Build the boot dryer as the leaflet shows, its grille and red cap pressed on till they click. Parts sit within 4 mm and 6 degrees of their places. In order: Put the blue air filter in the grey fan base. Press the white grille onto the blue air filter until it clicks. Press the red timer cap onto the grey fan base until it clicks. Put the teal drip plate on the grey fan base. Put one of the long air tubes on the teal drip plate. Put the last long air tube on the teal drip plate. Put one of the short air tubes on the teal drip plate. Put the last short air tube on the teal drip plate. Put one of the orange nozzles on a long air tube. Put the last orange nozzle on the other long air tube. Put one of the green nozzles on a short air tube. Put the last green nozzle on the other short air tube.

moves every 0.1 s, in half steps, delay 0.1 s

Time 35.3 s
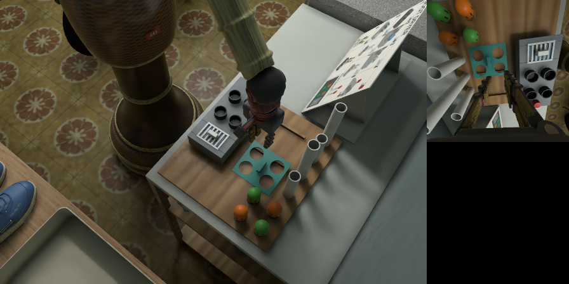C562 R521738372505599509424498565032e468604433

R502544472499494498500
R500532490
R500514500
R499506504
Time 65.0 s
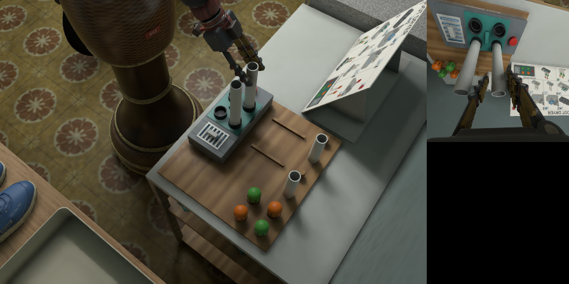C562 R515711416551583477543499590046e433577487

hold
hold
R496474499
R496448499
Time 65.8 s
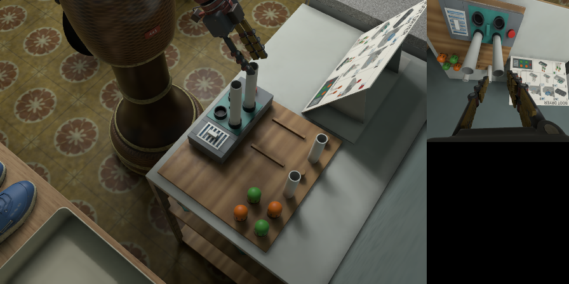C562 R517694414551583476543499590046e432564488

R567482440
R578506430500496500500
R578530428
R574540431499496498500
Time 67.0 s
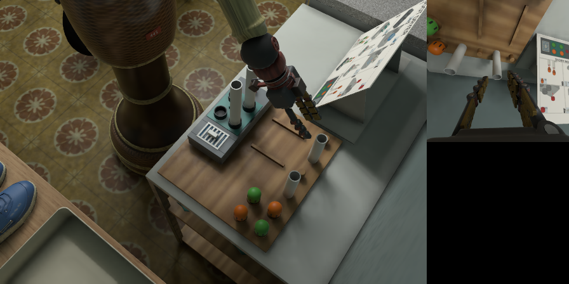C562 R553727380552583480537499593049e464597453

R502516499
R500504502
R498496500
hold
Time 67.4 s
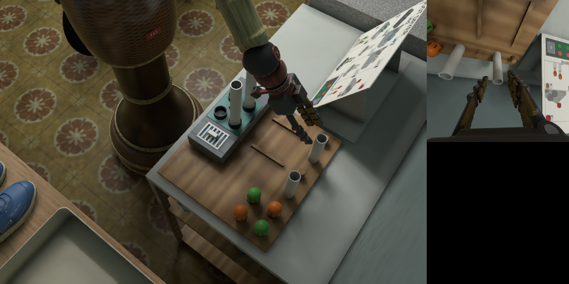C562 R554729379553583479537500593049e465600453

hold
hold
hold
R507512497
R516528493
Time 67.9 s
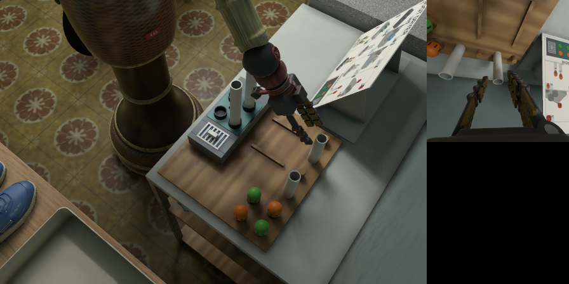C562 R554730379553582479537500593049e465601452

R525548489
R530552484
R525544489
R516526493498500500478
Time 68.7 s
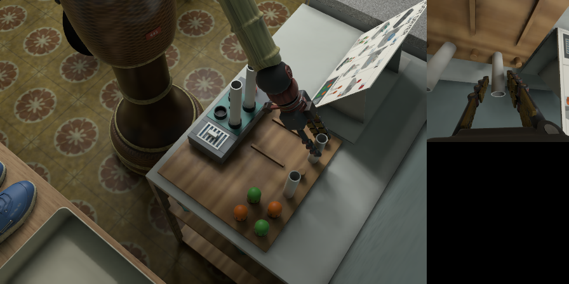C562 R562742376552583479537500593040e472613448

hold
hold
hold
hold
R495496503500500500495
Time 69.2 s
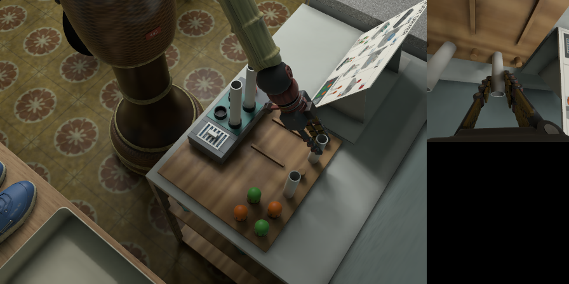C562 R562743376552583479537500593030e472613448

R495494503
R496476501
R498450501
R497418503
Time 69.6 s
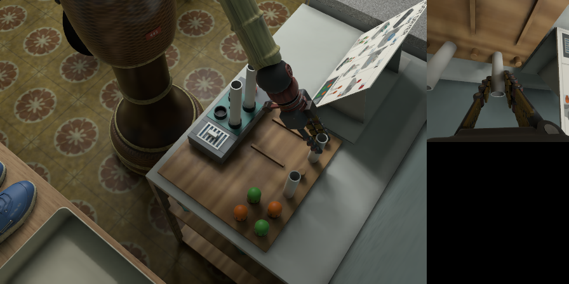C562 R562737376552583479537501593030e471609449

R493404511
R486406532
R476420558
R466440583
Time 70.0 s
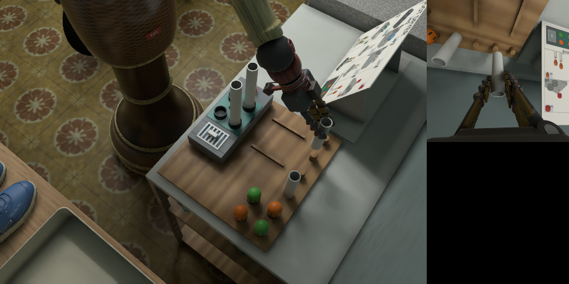C562 R560721382552582479537501593030e467593455

R458452593e473442553
R452464600e468448556
R446468598e463452555
R440476599
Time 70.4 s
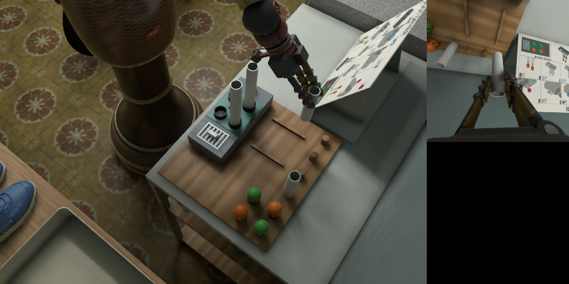C562 R551712401552582478537501593030e459582469

R439478597
R433482593
R428484590
R418488586
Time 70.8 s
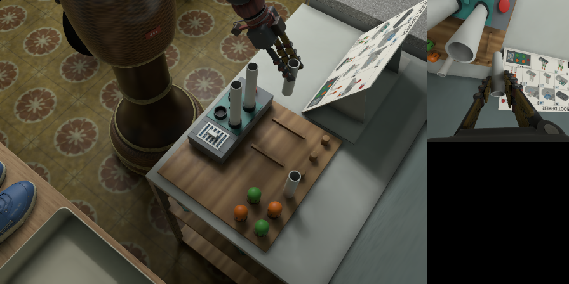C562 R539708420553582478537501593030e445576483

R412492576
R404498560
R396506540e440494539
R398518507e460496515
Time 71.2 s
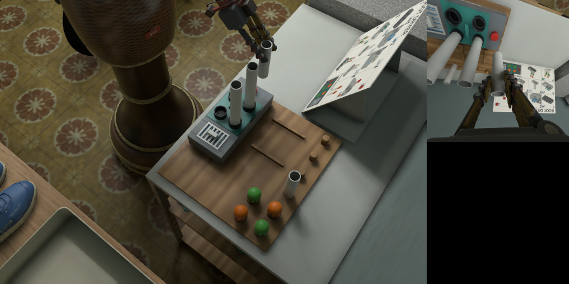C562 R520707433553582479537501593030e429574496

R406530478e482502490
R429546459e505512462
R451556454
R475552467e517532463
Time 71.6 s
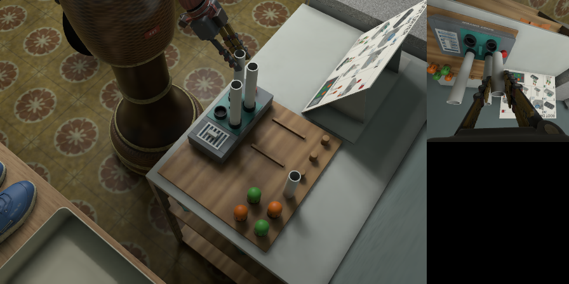C562 R505716426553583480536500593030e428577491

R487536487e515522473
R494516501
R495502503
R495498503500500500500
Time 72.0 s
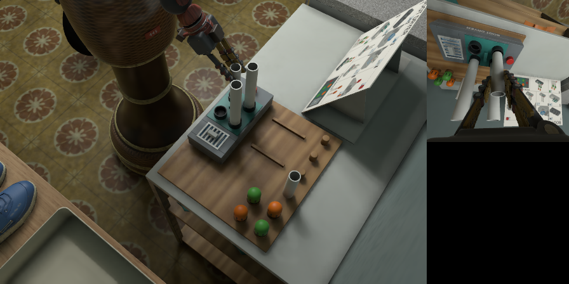C562 R504722424552583479537500593030e429580488

hold
hold
hold
R498496500
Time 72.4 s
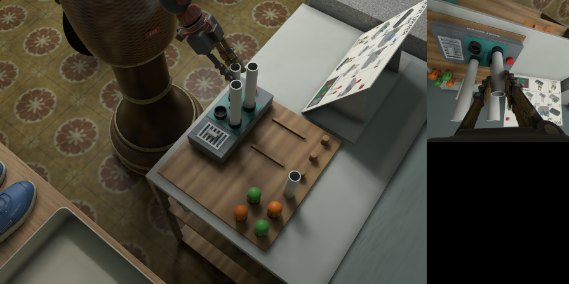C562 R504722424552583479537500593030e430580488

hold
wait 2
R498498501
R500500502500500502500
R500504502
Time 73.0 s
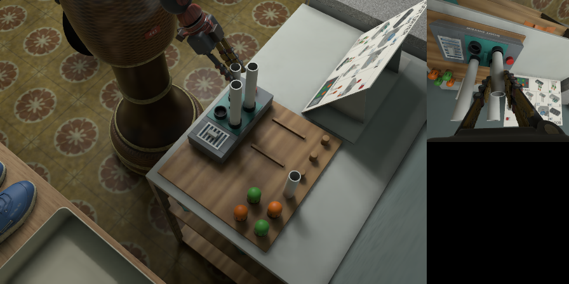C562 R504722424552583479537500593030e430580488

R500510502
R498518501
R496524501
R496522501
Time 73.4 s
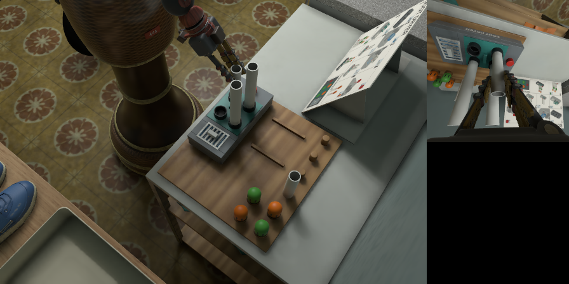C562 R504725424551583479537501593030e431583487

R496518501
R498508501
hold
R498498501
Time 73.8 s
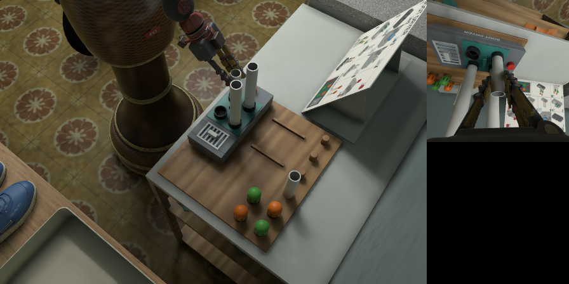C562 R504729424552583479537501593030e431585486

hold
R496498501500500500516
R496496501
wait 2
R498494500
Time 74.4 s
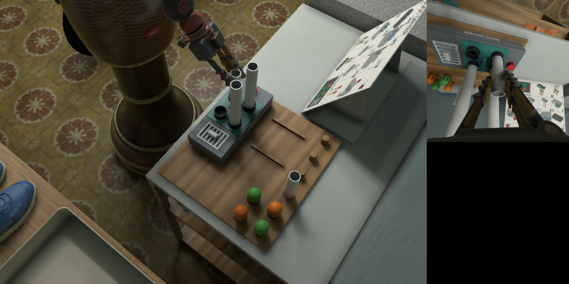C562 R504729424551583479537501593031e431585486

hold
hold
hold
R498498501
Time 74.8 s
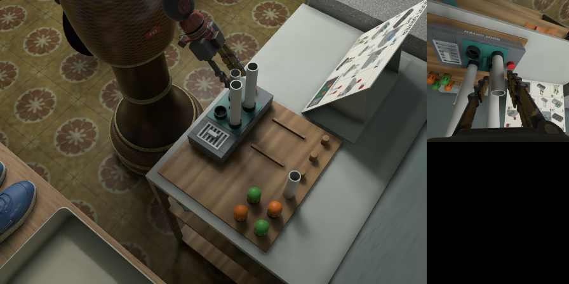C562 R504729424551583479537501593046e432584486

hold
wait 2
R496476501
R496454501
R498422500
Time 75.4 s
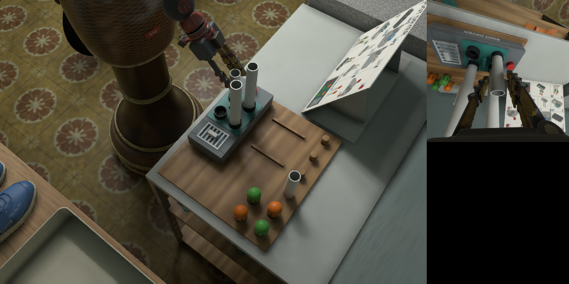C562 R504726424551583479537501593046e431581487

R497402497500500500503
R499390487500502500500
R500394475
R504402456500504498500
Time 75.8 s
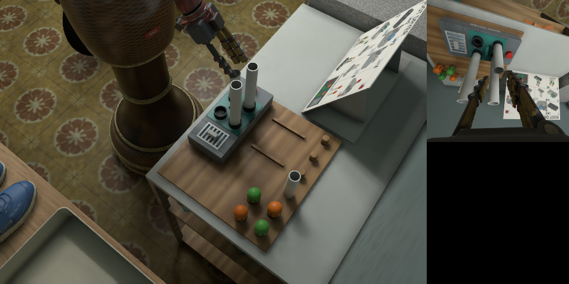C562 R504707423551583478537501593048e429565489

R509416436
R518442416500504498500
R525470403500506500500
R529496400500506500500
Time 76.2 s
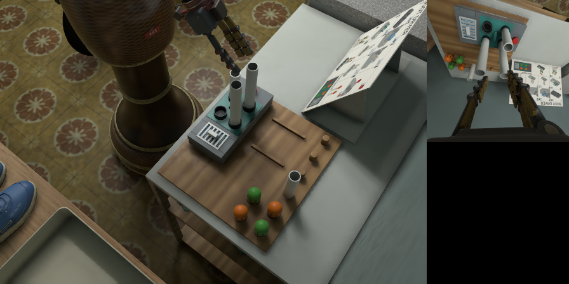C562 R507693409551583477540501592049e432557481

R533514403500506498500
R534528407499506498500
R531536409499506498500
R533544413499506498500
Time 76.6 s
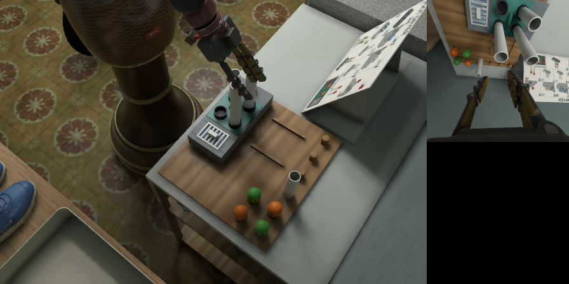C562 R516699386551583476544500590049e441564465

R534550417499506498500
R533556419497506497500
R533558419497506497500
R534560424497506497500
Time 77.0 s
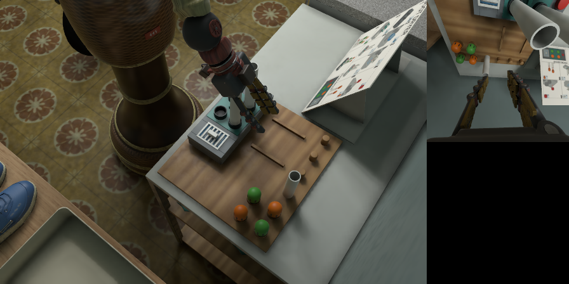C562 R522709371550582474546499589049e449578451

R534560426
R533562436498504500500
R531558446
R525544465
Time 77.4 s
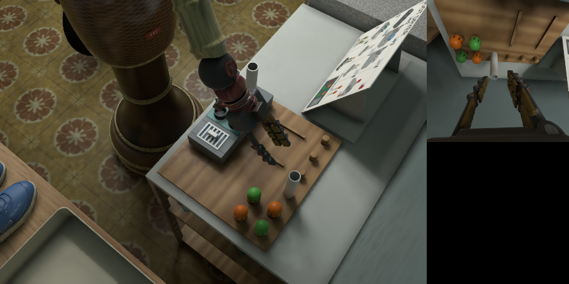C562 R530723357550582473549499587049e456592440

R517526481497502497500
R507508496
R501502502
hold
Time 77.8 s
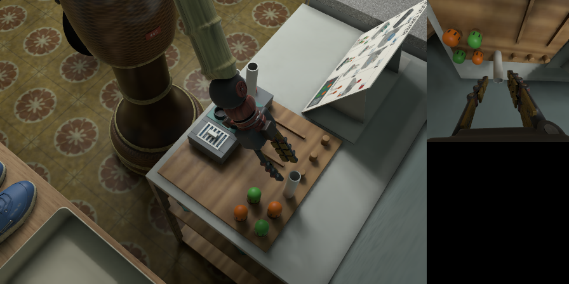C562 R533729353550582471550500587049e457597438

R500498502500500500500
hold
hold
hold
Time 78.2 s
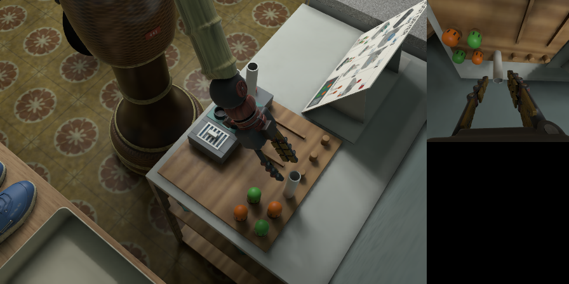C562 R533729353550582471550500587049e458598438

hold
hold
hold
R497498503
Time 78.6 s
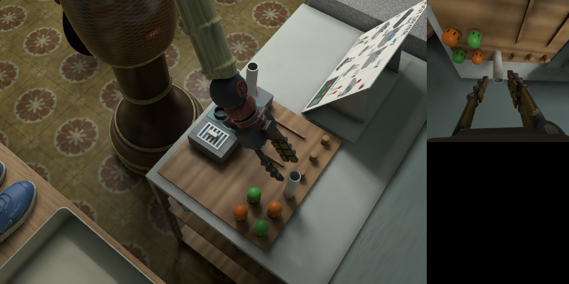C562 R533729353550582471550500587049e458598438

hold
R497496503
hold
hold
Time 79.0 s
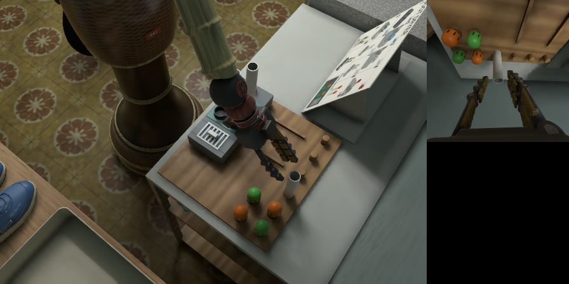C562 R533729353550582471550500587049e458598438

R504514499
R514532493
R526550487500500502500
R531550481
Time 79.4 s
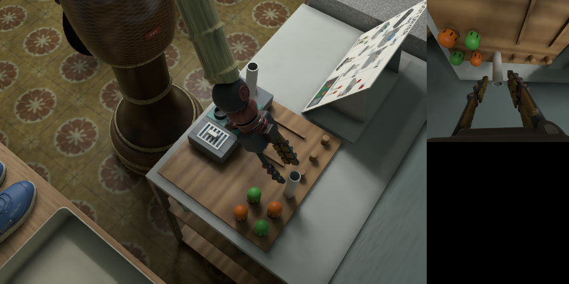C562 R536735351550582472550500587049e460603436

R526542485
R514526491498500500478
R505508497
hold
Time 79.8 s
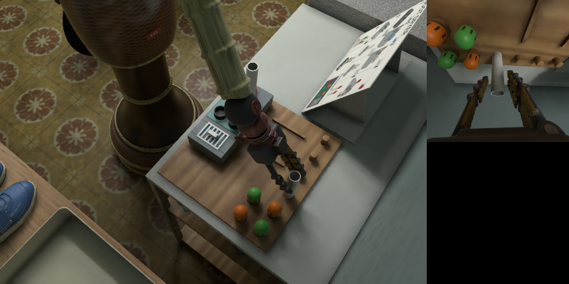C562 R540742349549582471549501587049e464610433

R498498501500500498500
hold
hold
R498496501
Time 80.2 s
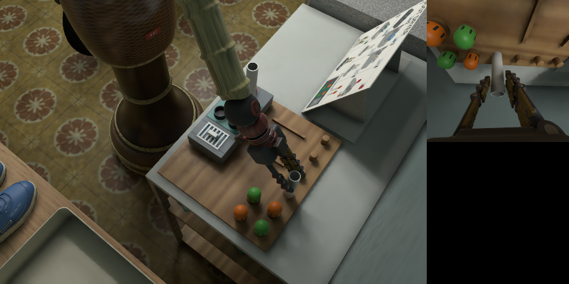C562 R540743349550582472549500587031e464611433

hold
hold
R497496503500500500495
R498494501
R498476501
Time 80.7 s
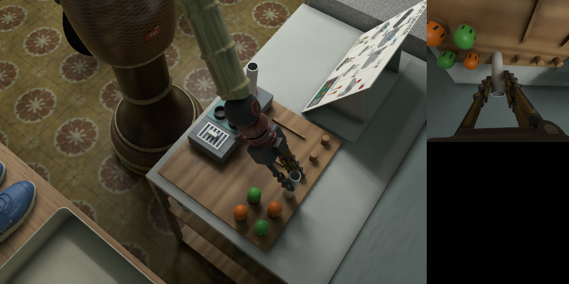C562 R540742349550582472549500587031e464611433

R497452503
R495422505
R489406510
R473406520
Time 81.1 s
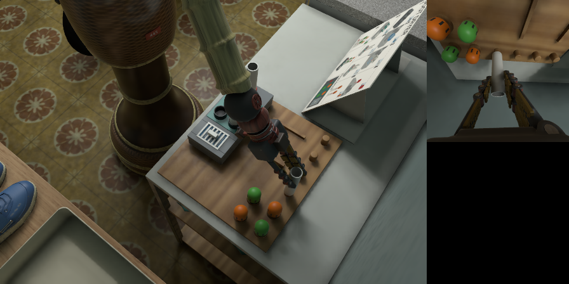C562 R540732349550582471550500587030e462600436

R453420536
R431440550
R419452559
R411462564
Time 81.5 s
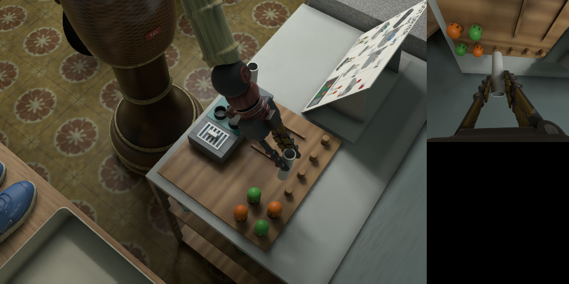C562 R530717356550582471550501587030e453586444

R409470565e452454540
R409478565e452458538
R408482567
R410486569
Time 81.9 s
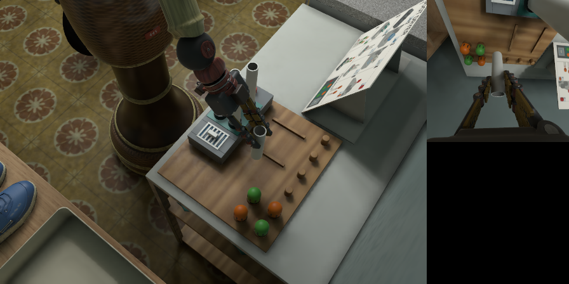C562 R512711368550581471550500587030e441576455

R411486572
R414490579
R419494582
R434500591
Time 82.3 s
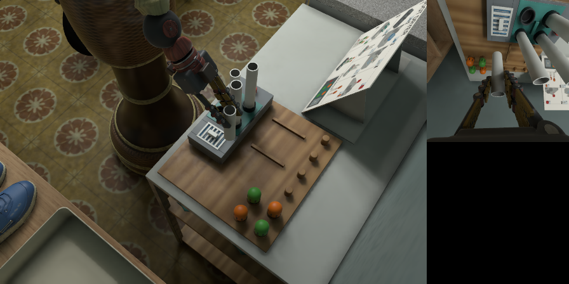C562 R494708383550581471550500587030e430571469

R451506597
R482516596
R509526586
R528542566
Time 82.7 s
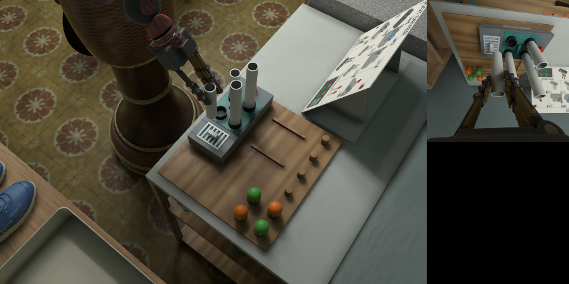C562 R487710402550582471550500587030e425572483

R533552545e520532494
R523548524
R508536508e515522479
R497516503500500498500e509514486
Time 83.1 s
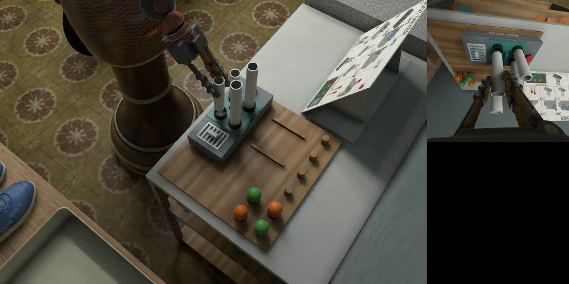C562 R493720409550582471550500587030e428578482

R495504503e507504487
hold
hold
hold
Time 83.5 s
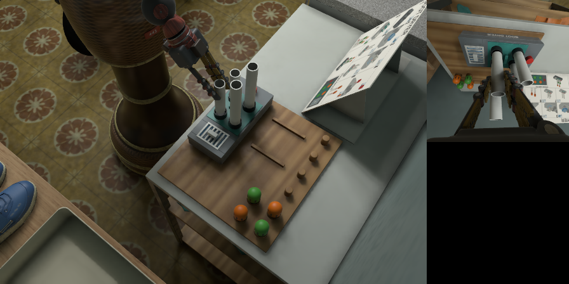C562 R492721410550582472550500587030e428578481

hold
hold
hold
R496500499502500500500
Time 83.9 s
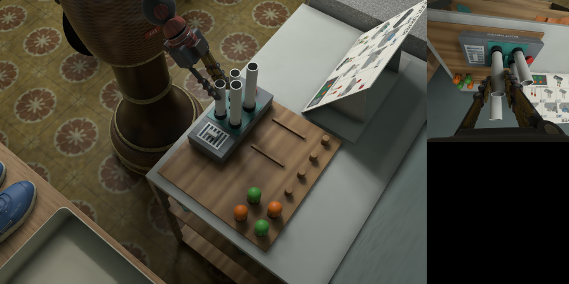C562 R493722410550582472550500587030e429578481

R497502497501500502500
R499508498
R500512500
R497518503e508518485
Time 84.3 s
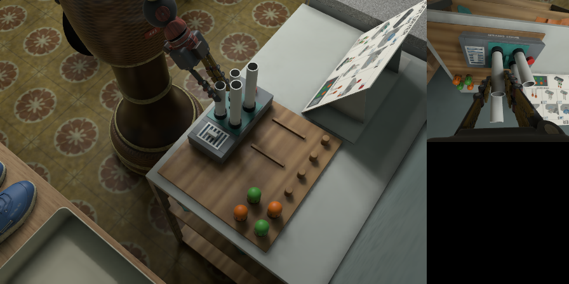C562 R493724409549583472549500587030e430579479

R495522503e511518480
R496522501e511518478
R498520501e510516482
R498510501
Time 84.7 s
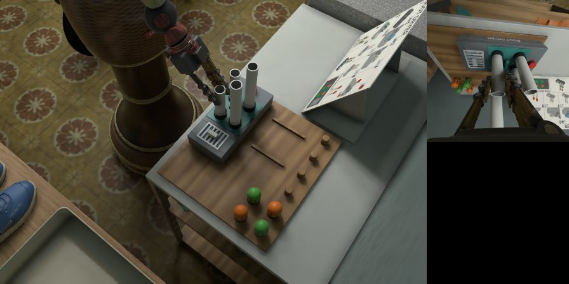C562 R492729409549583472550500587030e431582476

hold
hold
R498498501502500500515
hold
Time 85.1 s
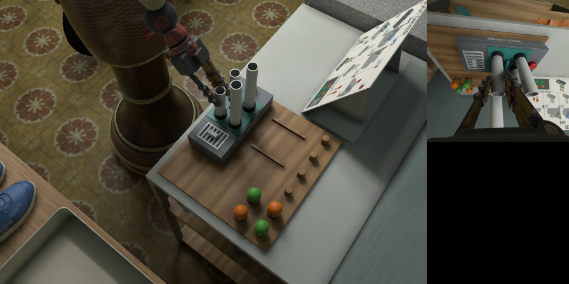C562 R492729409550582472549499587030e431582476

R498496501
hold
hold
hold
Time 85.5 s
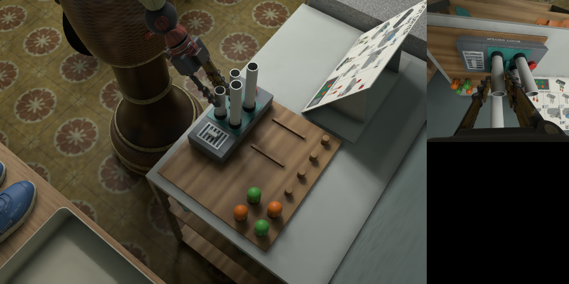C562 R492729409549583473549499587046e431581476

hold
hold
hold
hold
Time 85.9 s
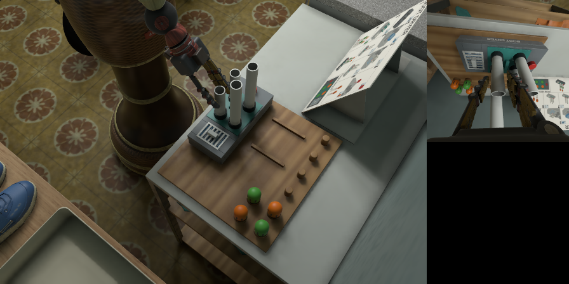C562 R492729409549583473549499587046e431581476

R498498500
hold
hold
hold
R493476504
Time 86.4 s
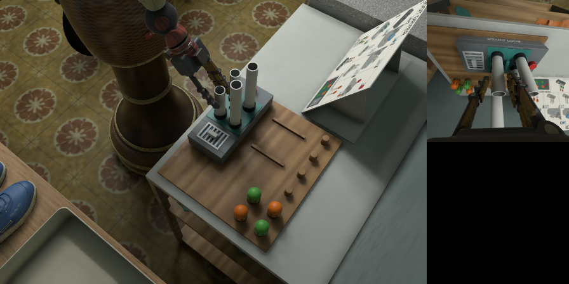C562 R492729409549583473549499587046e432582476

R486452507
R480426508
R474416506500500500503
R471422483500498500503
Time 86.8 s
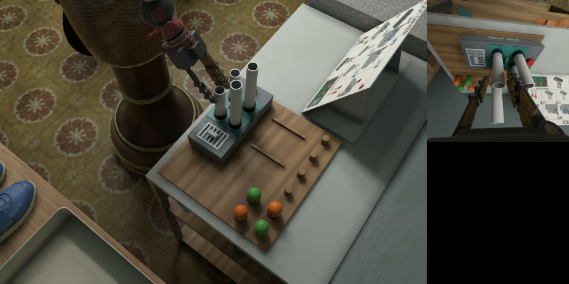C562 R490719410549582472550499587046e428571480

R472440454500498500503
R479470421502496500503
R486494400500496500500
R490516393500494500500
